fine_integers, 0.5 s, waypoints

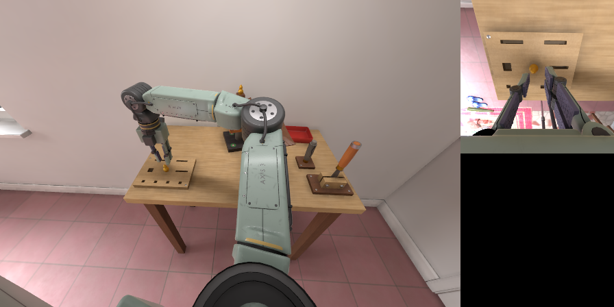R 579 425 97, 0 0 -100, 29 -96 0, 28. Base. Camera 234 28 547, 69 24 -68, 33 -94 0
57890,42546,9657,31048,4529,-33,2801,0,0,0

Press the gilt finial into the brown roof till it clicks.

57544,43450,8823,31132,4443,40,2802,-8,-5,0
